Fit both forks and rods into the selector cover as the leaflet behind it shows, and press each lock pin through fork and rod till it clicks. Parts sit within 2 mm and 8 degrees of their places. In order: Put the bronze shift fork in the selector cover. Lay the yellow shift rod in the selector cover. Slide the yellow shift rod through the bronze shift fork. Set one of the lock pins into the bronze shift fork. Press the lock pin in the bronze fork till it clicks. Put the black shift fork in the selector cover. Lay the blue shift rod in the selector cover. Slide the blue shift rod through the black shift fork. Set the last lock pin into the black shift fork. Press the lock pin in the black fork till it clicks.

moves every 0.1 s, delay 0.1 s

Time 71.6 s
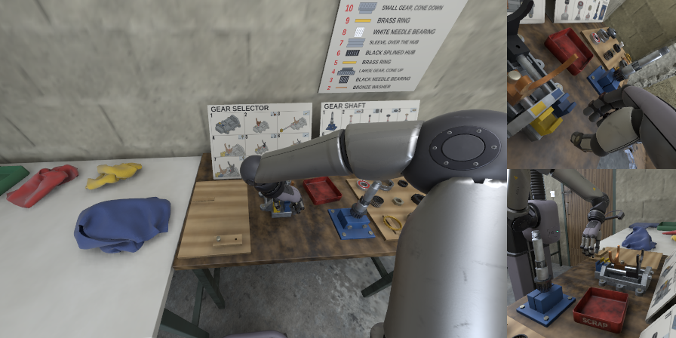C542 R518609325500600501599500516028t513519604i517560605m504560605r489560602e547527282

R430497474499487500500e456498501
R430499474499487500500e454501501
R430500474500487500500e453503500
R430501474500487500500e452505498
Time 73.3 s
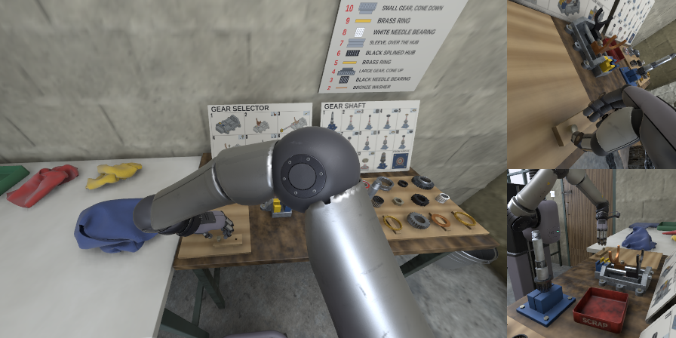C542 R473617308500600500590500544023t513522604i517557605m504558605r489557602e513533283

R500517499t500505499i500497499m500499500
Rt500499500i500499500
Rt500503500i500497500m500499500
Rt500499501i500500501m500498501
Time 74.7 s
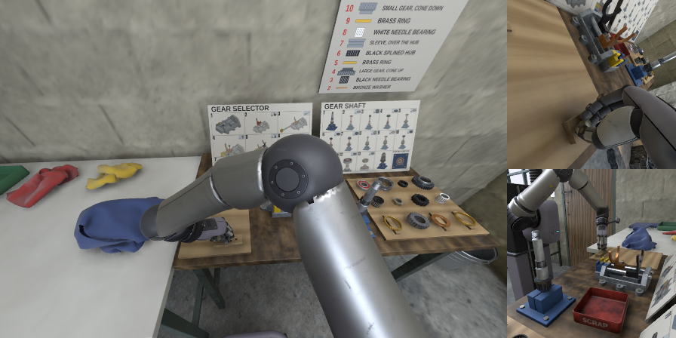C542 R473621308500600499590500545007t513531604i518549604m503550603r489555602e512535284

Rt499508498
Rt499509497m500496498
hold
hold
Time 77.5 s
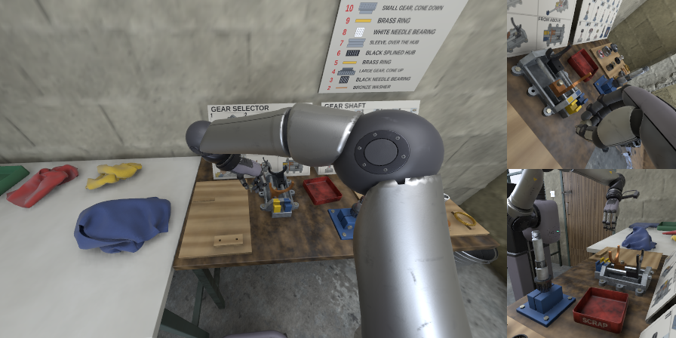C542 R500591336500600499599501515005t513532604i518549603m503550603r489555602e533529286

R553502554501517499500
R553508553501517500500
R551516551501516499500
R544529544501514500500
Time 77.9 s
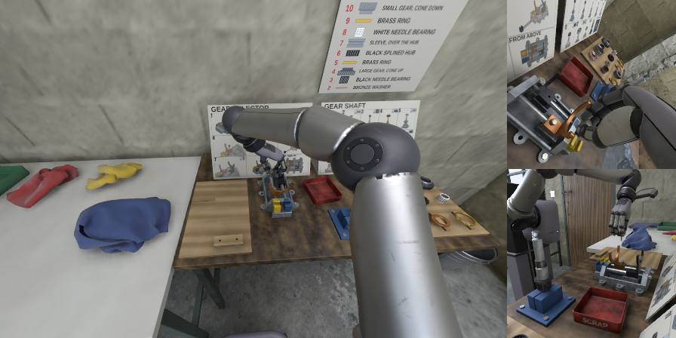C542 R516593353500600499600500497005t513532604i518549603m503550603r489555602e536537292

R535539535501511499500
R523544523e501533519
R513541513501504499500
R505528505
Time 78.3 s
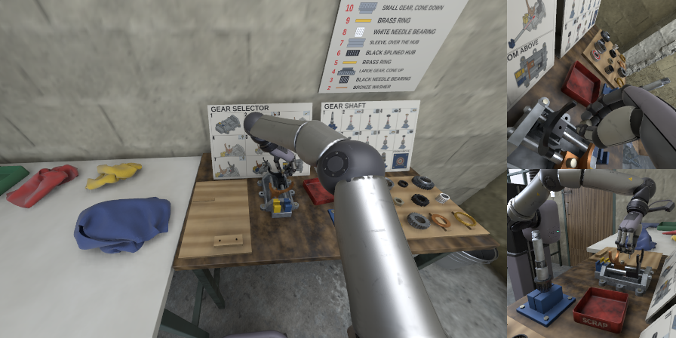C542 R526606362500600500599500488005t513532604i518549603m503550603r489555602e536547298

R502515501
R500505500
hold
hold
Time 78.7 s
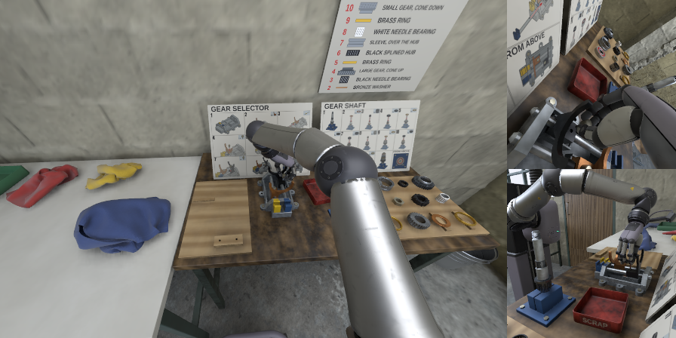C542 R526610363500600500599500487005t513532604i518549603m503550603r489555602e536549299

hold
hold
hold
R498499498
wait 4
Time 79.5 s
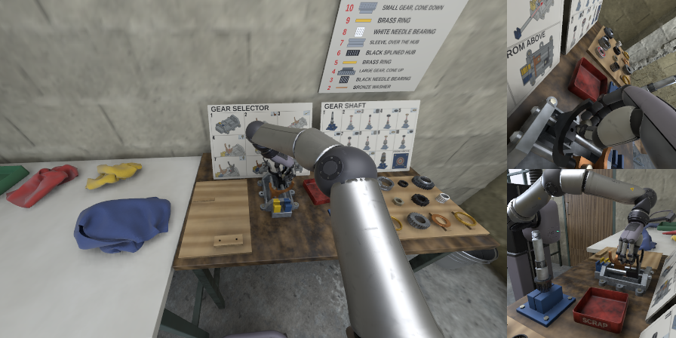C542 R526610362500600500599500487005t513532604i518549603m503550603r489555602e536549299

R498500500499500502500
R498501500499500504500
R498502500
R498503499
R499505499
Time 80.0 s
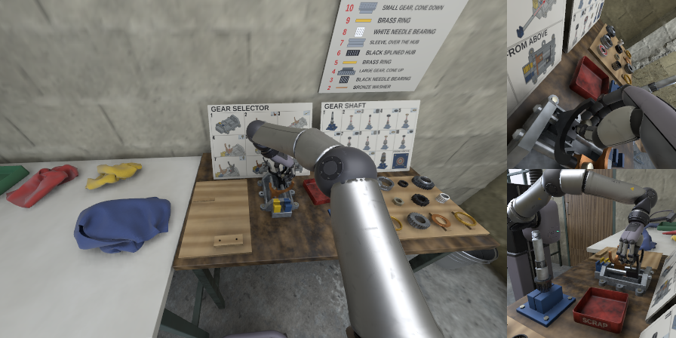C542 R525610363497600499599503487005t513532604i518549603m503550603r489555602e536550300

R499505499
R500504499
hold
hold
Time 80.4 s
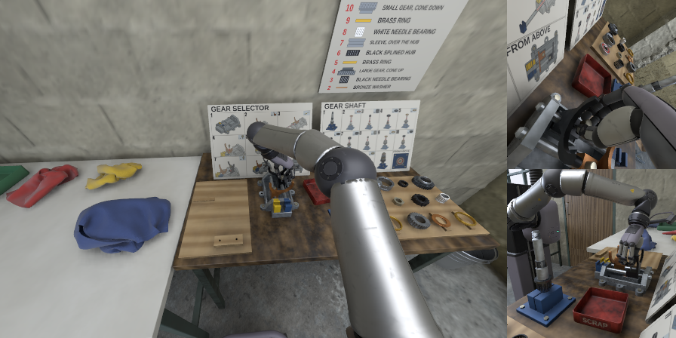C542 R525612363497600499599503487005t513532604i518549603m503550603r489555602e536550300

hold
R499501499
R499503499
R499505499
R499506499
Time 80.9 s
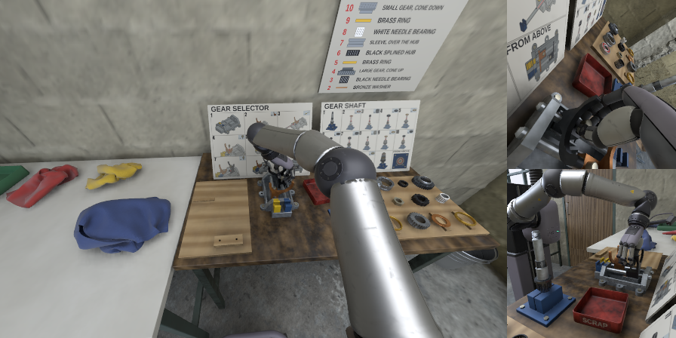C542 R525613363497600499599503487005t513532604i518549603m503550603r489555602e536550300

R499506499
hold
hold
hold
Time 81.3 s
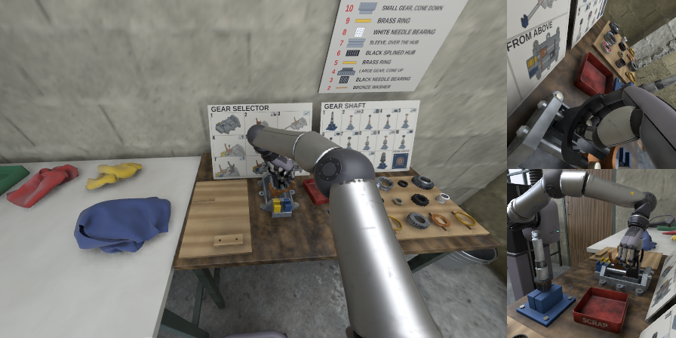C542 R525614363497600499599503487005t513532604i518549603m503550603r489555602e536551300

hold
R499500499t500506498i500497499m500497499
R499499499t500502500i500499500m500499500
Rt500499500i500501500m500501500r500501500
R499498499t500498500i500502500m500502500r500503500
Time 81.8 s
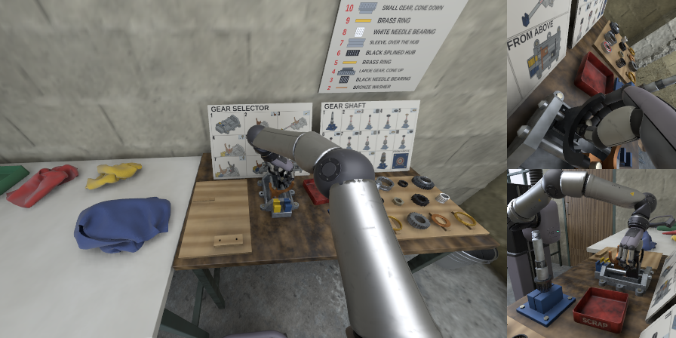C542 R525614363497600499599503487007t513531604i518549603m503551603r489555602e536551300

R498494499500498500500t500497500i500504500m500504500r500504500
R496489498500496500500t500496500i500505500m500505500r500505500
R492487495501493499500t500491500i500508501m500507501r500503500
R488488493501490498500t500492500i500507502m500504502r500501500
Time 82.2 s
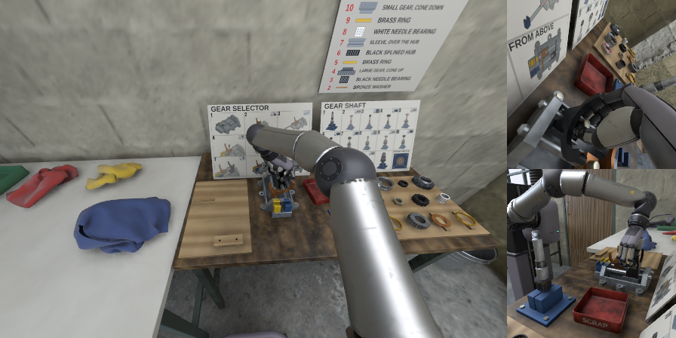C542 R524612362497600499599503490017t513526604i518555603m503556603r489560602e536549299

R487492493501489497500i500503502r500499500
R489495494500491498500t500497500i500501501m501501501
R492501496500494498500t500498500
R496504498
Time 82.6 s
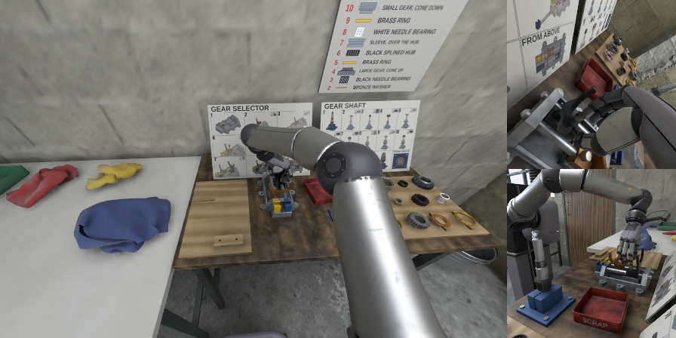C542 R521610361499600500600501500026t513521604i518558605m503559605r489559602e535546298

R498508499e502505502
R499510499i500501500
R499512499
R499515499
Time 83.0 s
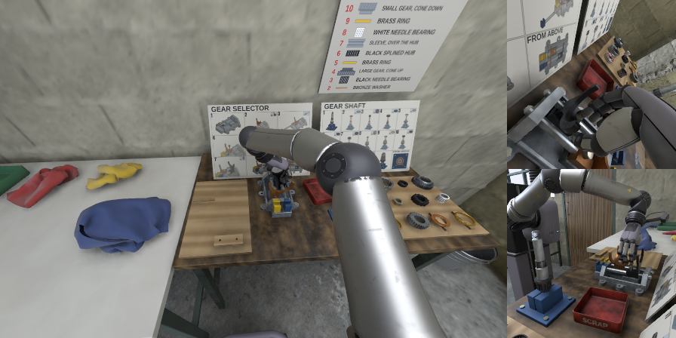C542 R521612361501600500600499501026t512520604i518558604m504559605r489559602e535547299

R499516500499500501500i499502501
R499517500
R499515500
Ri500503502
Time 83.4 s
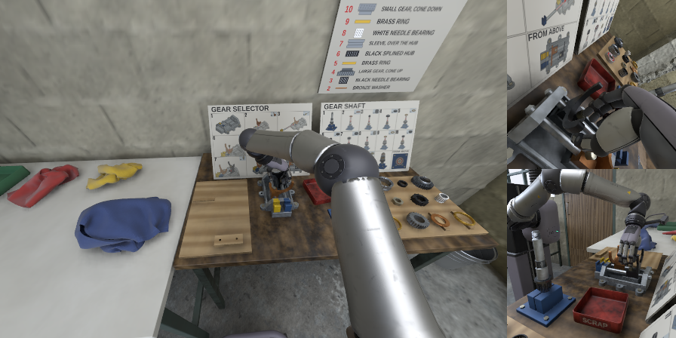C542 R521613362501600502600499501026t512520604i518557604m504559605r489559602e535548300

hold
Ri500504502
hold
Ri499505502
R498514500t500495500i499511502m500505500r500505500
R499506500t500491500i499517502m500509500r500509500
R499496499i499519501
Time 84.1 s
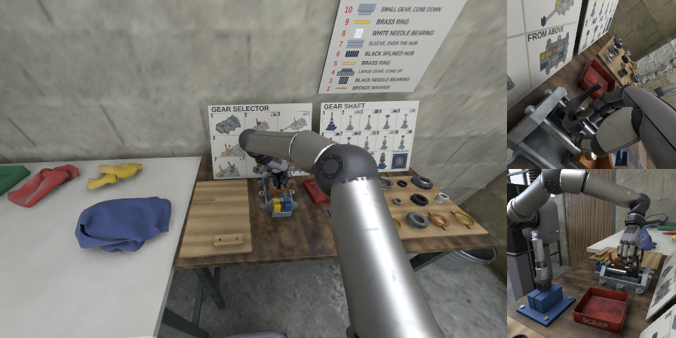C542 R521613362501600502600499501030t512518604i517558604m504561605r489562602e535548300

R500481497i499519501
R502465493i500517500
R502449482i501502499e513470483
R501444469i501493499e518463477
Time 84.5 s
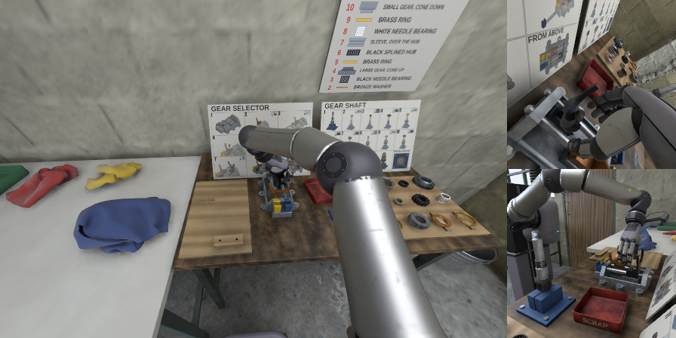C542 R521607360500600500600500501049t512511604i517578606m504568605r489568602e536543296

R502446460i501491500e522461472
R502451458i500494500e521463470
R502465468
hold
